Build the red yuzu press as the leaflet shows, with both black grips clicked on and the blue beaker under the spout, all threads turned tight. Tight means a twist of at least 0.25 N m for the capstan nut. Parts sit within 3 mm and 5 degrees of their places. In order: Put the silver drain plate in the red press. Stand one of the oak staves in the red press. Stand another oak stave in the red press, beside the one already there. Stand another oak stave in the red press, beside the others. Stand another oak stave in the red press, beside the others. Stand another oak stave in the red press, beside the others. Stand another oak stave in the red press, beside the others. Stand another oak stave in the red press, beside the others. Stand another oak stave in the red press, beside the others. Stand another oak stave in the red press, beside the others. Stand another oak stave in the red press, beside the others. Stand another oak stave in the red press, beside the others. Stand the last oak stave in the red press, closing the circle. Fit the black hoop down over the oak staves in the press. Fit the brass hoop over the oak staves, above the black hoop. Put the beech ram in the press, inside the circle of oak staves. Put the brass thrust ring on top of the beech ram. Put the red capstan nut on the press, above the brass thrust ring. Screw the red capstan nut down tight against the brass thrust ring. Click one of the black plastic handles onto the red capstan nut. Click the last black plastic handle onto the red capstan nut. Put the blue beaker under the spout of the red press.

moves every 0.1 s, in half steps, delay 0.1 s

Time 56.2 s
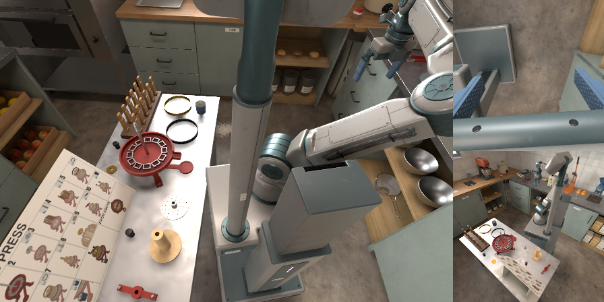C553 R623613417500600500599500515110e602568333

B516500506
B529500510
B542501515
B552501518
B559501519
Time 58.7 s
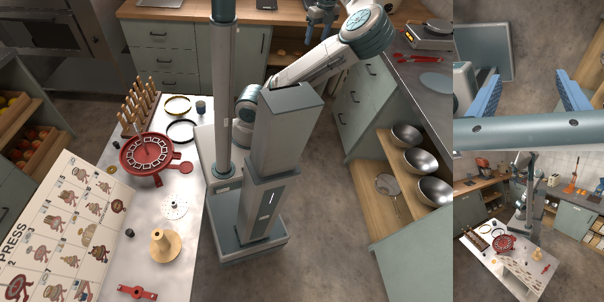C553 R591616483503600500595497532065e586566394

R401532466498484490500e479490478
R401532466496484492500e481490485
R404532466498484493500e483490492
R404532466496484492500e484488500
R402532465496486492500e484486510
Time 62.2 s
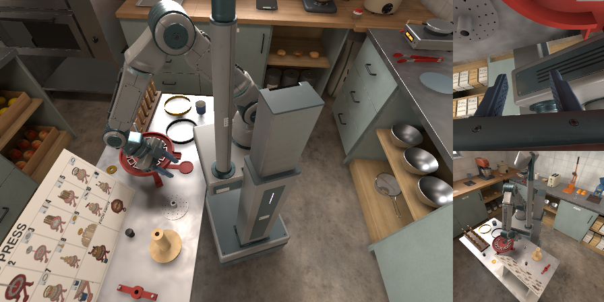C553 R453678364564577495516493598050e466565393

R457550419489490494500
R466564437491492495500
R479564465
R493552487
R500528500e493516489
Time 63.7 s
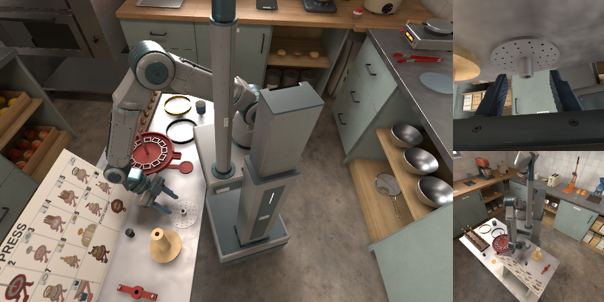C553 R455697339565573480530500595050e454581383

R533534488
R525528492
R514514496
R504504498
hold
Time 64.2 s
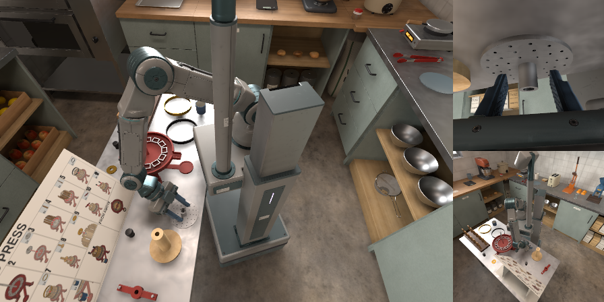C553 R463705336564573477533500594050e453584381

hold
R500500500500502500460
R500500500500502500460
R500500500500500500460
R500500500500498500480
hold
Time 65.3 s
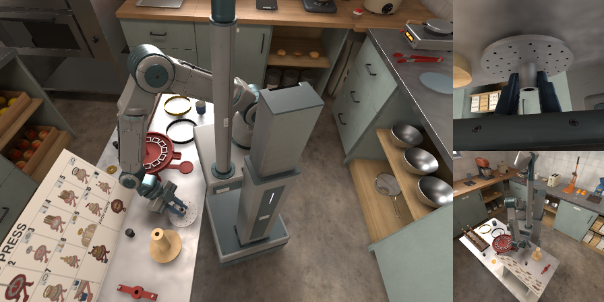C553 R462701336564573477533500594021e454582382

R445422543
R441420545e522464530
R442420543e520470526
R442420543e519474528
R441420545
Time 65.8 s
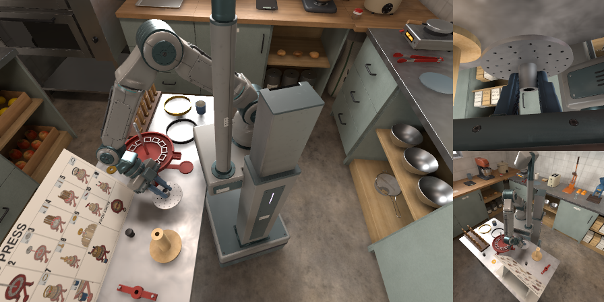C553 R449681346564573477534500594021e460571390

R441418545
R442420543
R442420543
R442420543
R442420543
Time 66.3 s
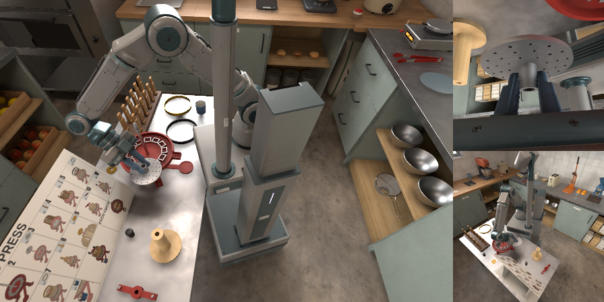C553 R434662357564574477534500594021e463567398

R442420543498502499500
R442422543
R449432538
R462448528
R479468516
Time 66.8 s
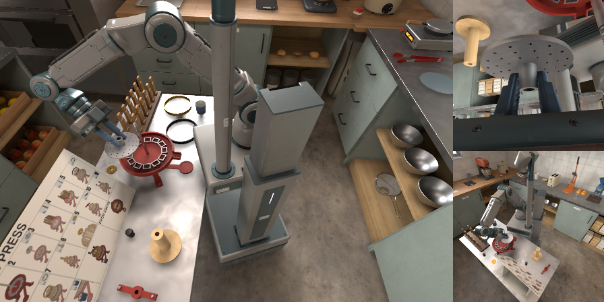C553 R417639370564573476535500594021e461568403

hold
R499498502
hold
hold
R515500530
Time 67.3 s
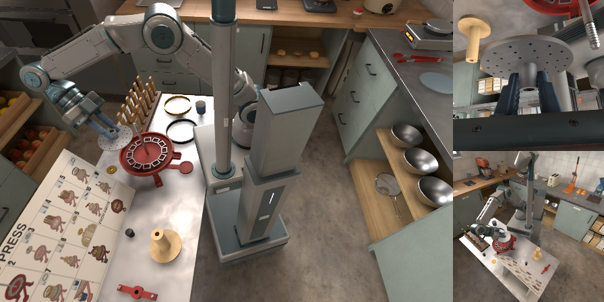C553 R414635372564573476535500594021e460569404

R528502561
R537502584
R536506586502500501500e532472524
R527512563
R518516535
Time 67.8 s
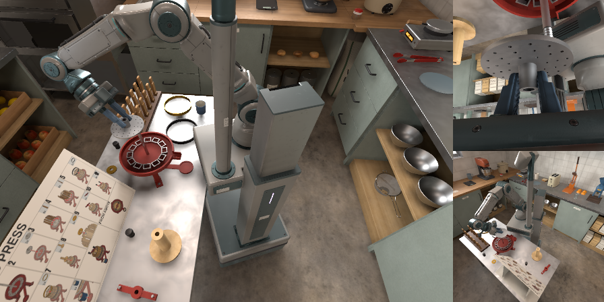C553 R420636387563573476535501594021e466563410

R507520516
R502518504
R500510500
hold
hold
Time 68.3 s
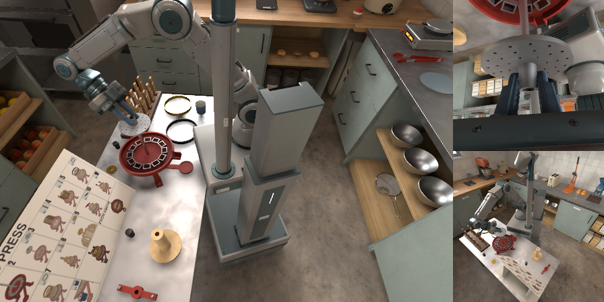C553 R423640392563574476535500594021e466563411

R500520500
R501542498
R500566500
R500580500
R502588501
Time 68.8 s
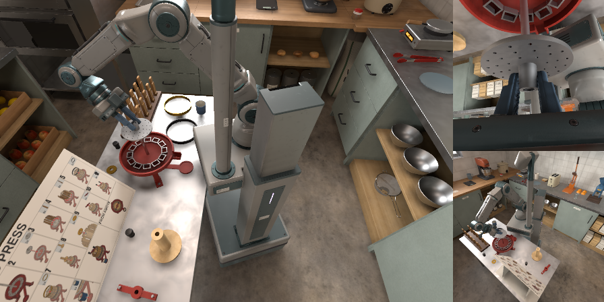C553 R423649392564574476535500594021e463565411

R502590501
R502590501
R502588501
R502576501
R502560501e475530493
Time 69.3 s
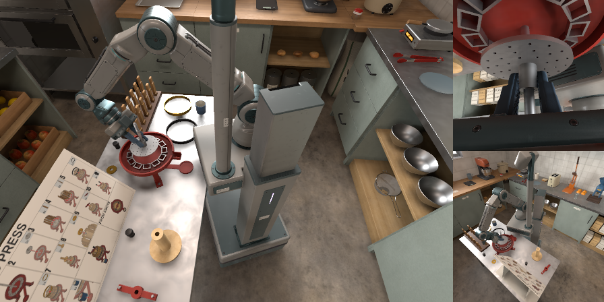C553 R423673392564573476535500594021e454574412

R503544500
R503528500
R502514501
hold
hold
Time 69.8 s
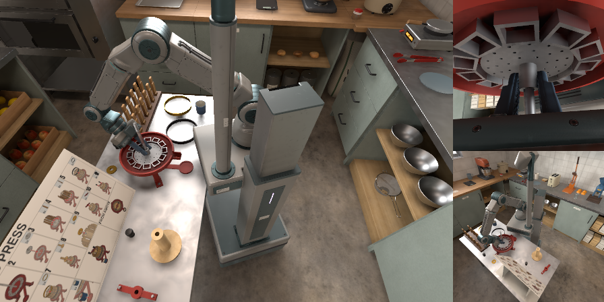C553 R423684392563573476535500594020e449580411

R502500501500498500520
hold
hold
hold
hold
hold
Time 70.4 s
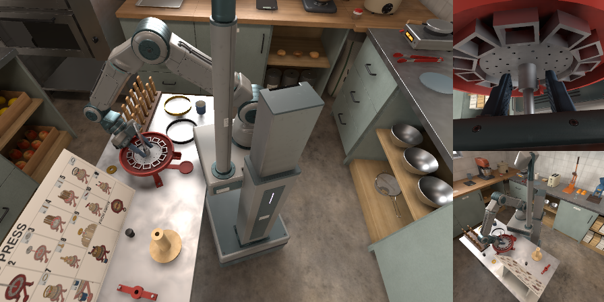C553 R423684392564573476534500594040e449580411

R485480506500500500488
R468460510499500502500
R461456523494490508500
R462462534486478517500
R467476548478458531500
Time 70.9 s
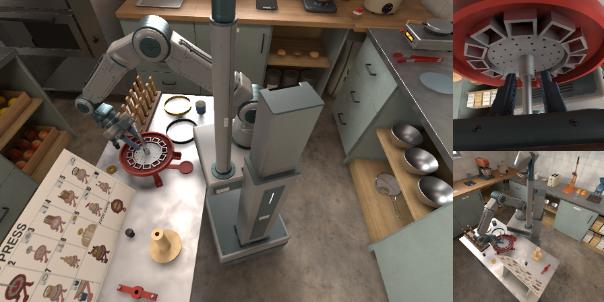C553 R416676395562575477529505595028e450579412

R470490563470442543500
R475496570471432546500
R473496571474428545500
R473496568478424544500
R472494570482422542500
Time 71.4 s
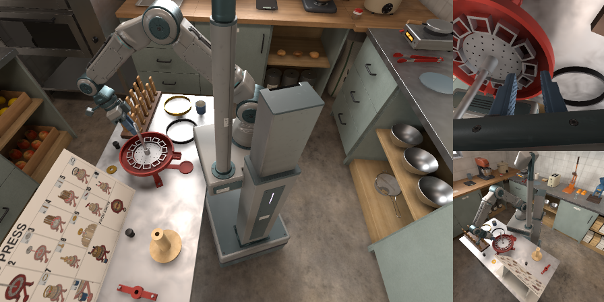C553 R408674412540590485467529590028e457572422

R473494571486422540500
R473494571491420539500
R472494570495418537500e534476528
R472494567499420536500
R478494556503432528500
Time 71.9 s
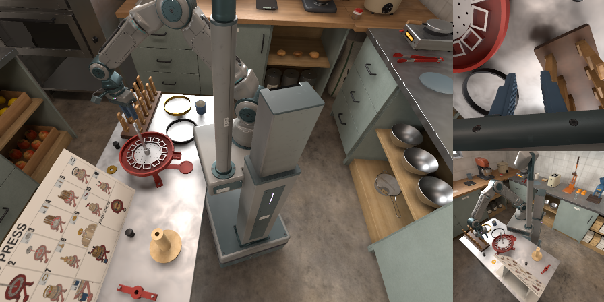C553 R400672431512599495409513539028e466566432

R483494543505448519500
R490496522504472511500
R497498507502490504500
hold
hold
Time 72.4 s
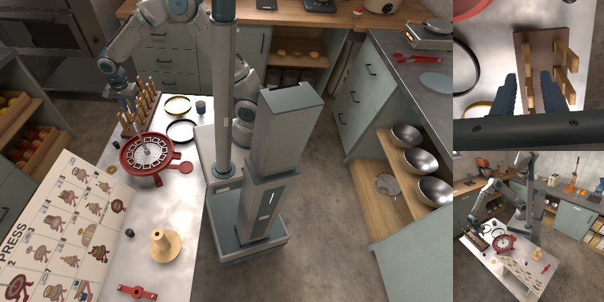C553 R397672438500600500400500508028e470564436

R501524498
R501546496
R501552496
R501542496499500502500
R501524498
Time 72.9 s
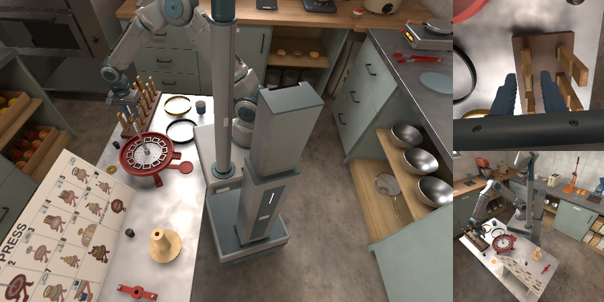C553 R397680438501600500400501508028e467567437

hold
hold
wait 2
R500500500500500500472
hold
hold
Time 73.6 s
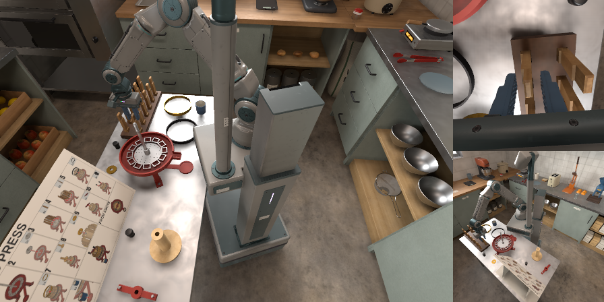C553 R397682437500600499400500508017e466568438

hold
R502494501
R502474501
R500450500
R501428498
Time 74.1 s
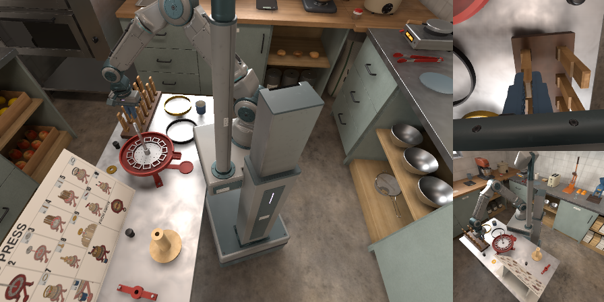C553 R397679438500600499400500508008e467567438

R502414494500504500500
R506410477500522500500
R513416452501542498500
R521438427501562498500
R527462409498578499500
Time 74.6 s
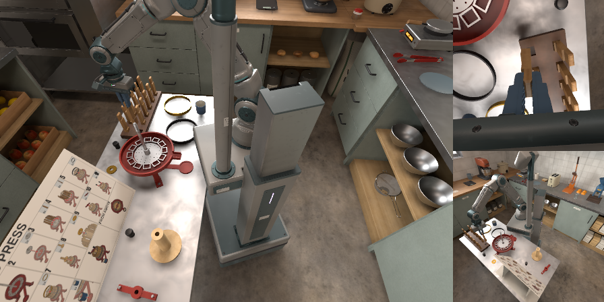C553 R399657430500600500404500529008e477558431

R530478403498586499500
R529486400500586500500
R529490400500586500500
R529490400498588499500
R528488402498588499500
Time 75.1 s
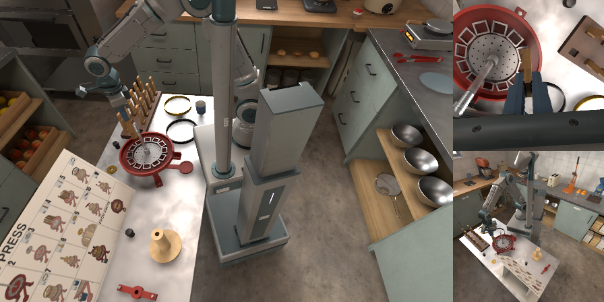C553 R408652404500600500453500588008e484552417

R529488400500588500500
R531492401500588500500
R527498409500582500500
R516516439500554500500
R508532471498526499500
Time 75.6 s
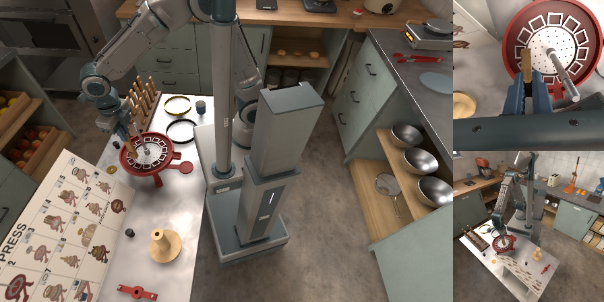C553 R415650379500600500527500596008e488550406

R502526494
hold
hold
R500500500
R500502500
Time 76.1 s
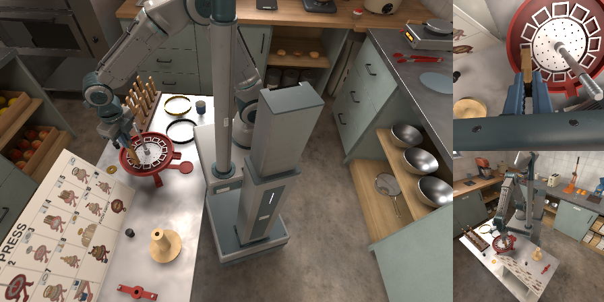C553 R416655377501600499533500594008e486551404

R500516500502500501500
R500530500e492506488
R500534500
R500528500
R502516501
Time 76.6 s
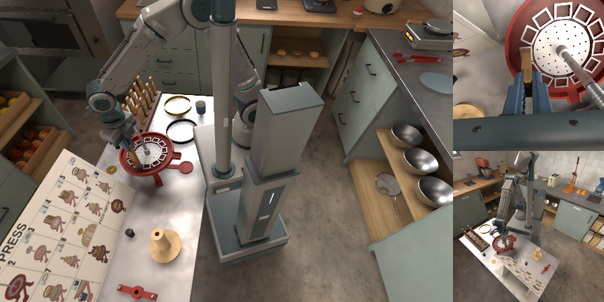C553 R416660377500600500533500594008e484552403

R500506500
R500500500502500501500
hold
hold
R500500500500500500520
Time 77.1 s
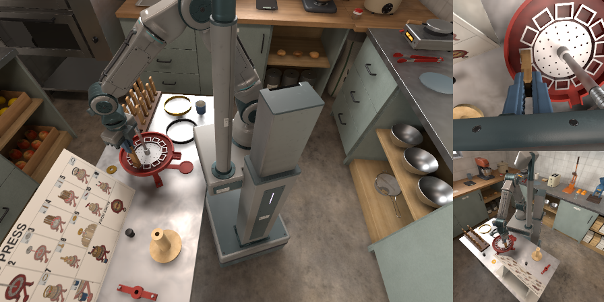C553 R416662377500600500533500594008e483552402

hold
hold
hold
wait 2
R500470500
R496444505500496500500
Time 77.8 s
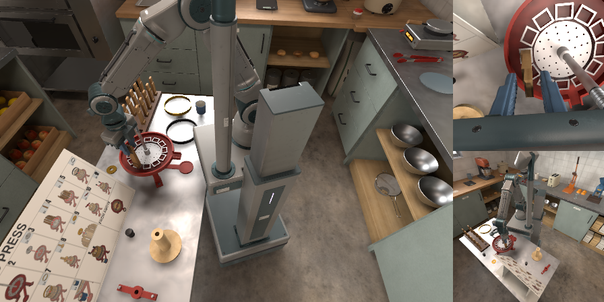C553 R416662377500600500533500594028e483553402

R481450523500478500500
R459476544500456500500
R440508565500438500500
R432526574500428500500
R431534578500426500500
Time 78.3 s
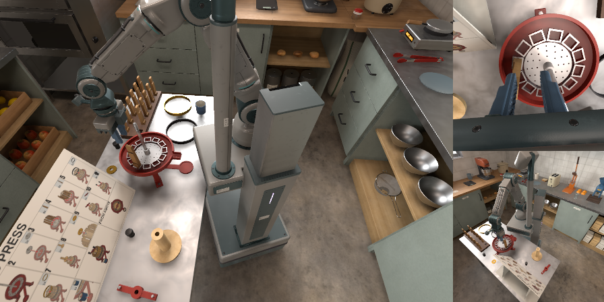C553 R408654385500600500505500600028e482553407

R431536578500424500500
R434536578500424500500
R437536581500424500500
R444536586500422500500
R453536590500422500500
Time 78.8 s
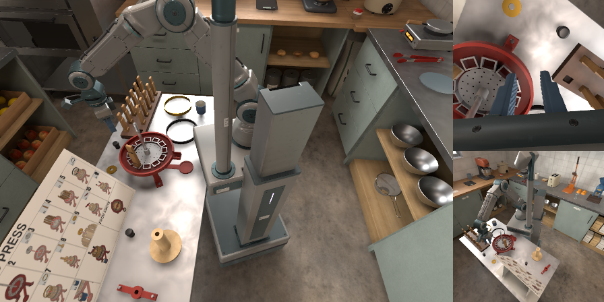C553 R389663406500600499440501580028e466563420

R466534596502424501500
R482534599500428503500
R494538596499434502500
R501544588500442500500
R502548555500464500500
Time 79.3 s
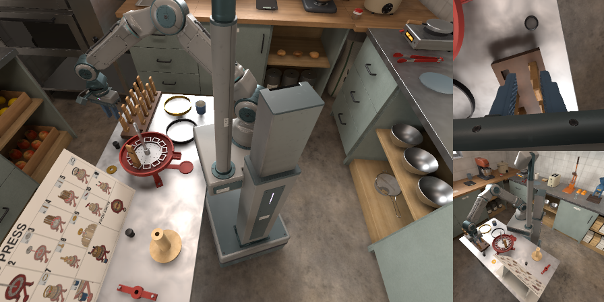C553 R381673432500600499403500524028e459574437

R502546520
R500528500502498501500
R501510498
hold
hold
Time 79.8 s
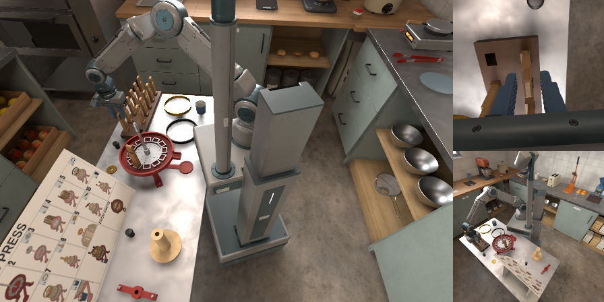C553 R381682439500600499400500508028e457578443

R500500500500500500472
hold
hold
hold
R500496500
R500476497500502500500
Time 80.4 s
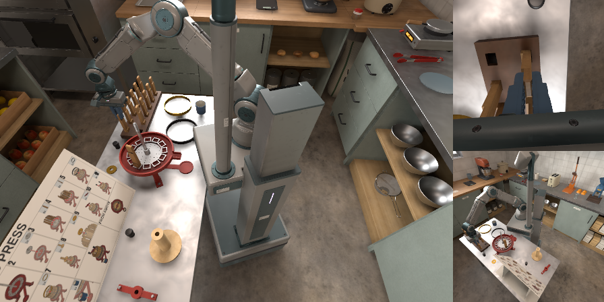C553 R381682439500600500400500508008e457578443

R502456494500508500500
R509450479500534500500
R511458460498560499500
R516464451500576500500
R519466448500582500500
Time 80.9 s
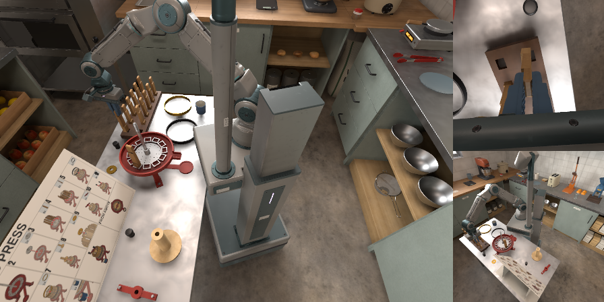C553 R383673435500600499405500532008e461573438

R520466447500584500500e518466443
R519468448498584499500
R517468447498584499500
R519466448500584500500
R519466448500584500500
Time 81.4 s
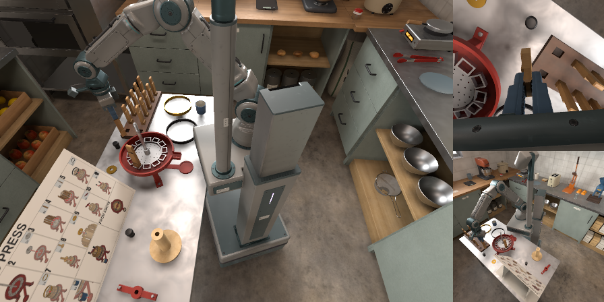C553 R388664420500600499454501589008e466564424

R519468448501582498500
R519468448501582498500
R517466447500584500500
R518466445500584500500
R522468444498582499500
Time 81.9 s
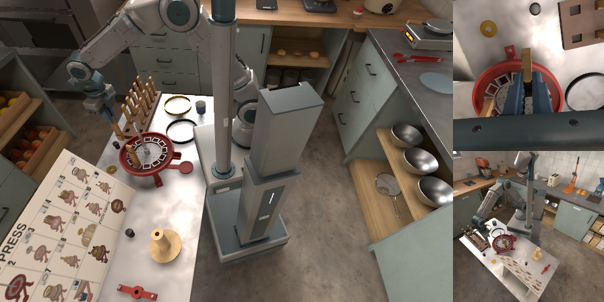C553 R393655406500600500529500596008e472558413

R534474432500570500500
R548478425500554500500
R559490421500532500500
R558506428
R538524453
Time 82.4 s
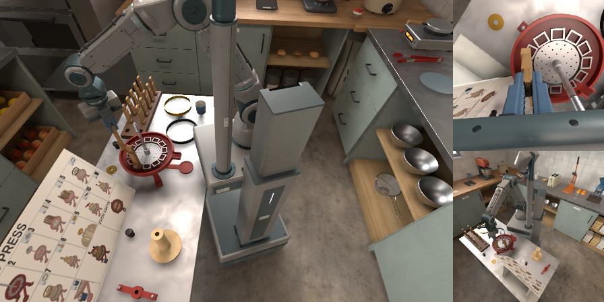C553 R404649388500600500575500566008e482553404

R516534480
R504526495
hold
hold
hold
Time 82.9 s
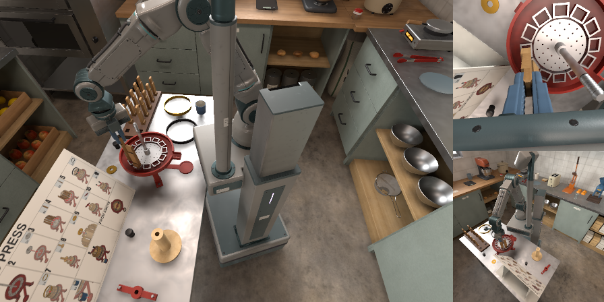C553 R409655382501600500576500565008e483553402

R499516502
R502532501
R502536501
R500530500500500503500
R502516501
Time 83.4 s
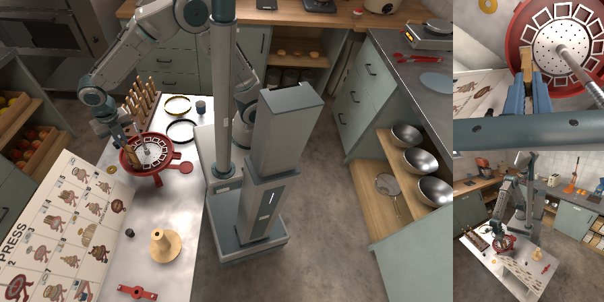C553 R409660382501600500576500565008e480554401

hold
R500500500
hold
R500502500500500500520
hold
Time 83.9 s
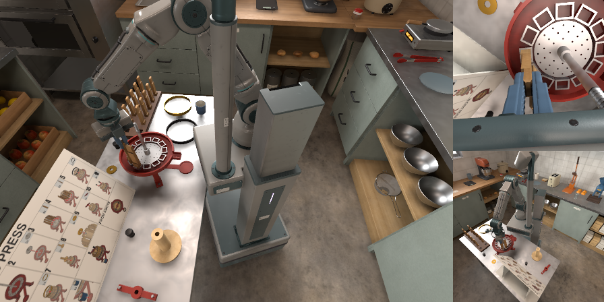C553 R409662382500600500576500565008e480554401

hold
hold
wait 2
R500468500
R499442504500502500500
R498448532500510500500
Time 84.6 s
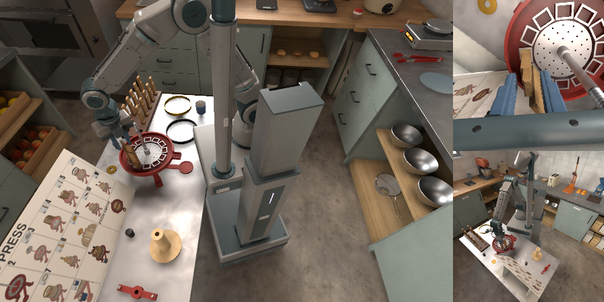C553 R409660382500600500576500565028e481554402

R492474561501520498500
R488500585501528498500
R486520597500532500500e488506518
R488528604500534500500e479510519
R487530605500534500500e477512522
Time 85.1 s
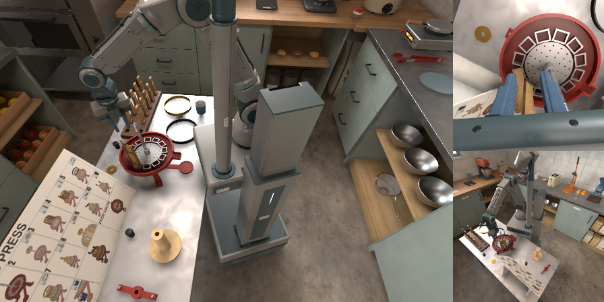C553 R406655398500600500587500549028e482553406

R487528605500534500500
R487530605500534500500
R485528604500534500500
R485528604500534500500
R487530602500532500500
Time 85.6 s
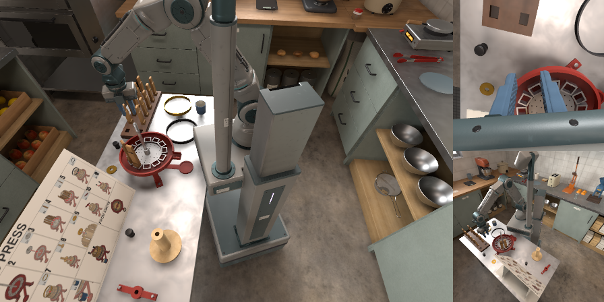C553 R402663426500600499598500520028e475557413

R486534600502532501500
R489552584502528501500
R491568562500520500500
R496566533500510500500
R500552510
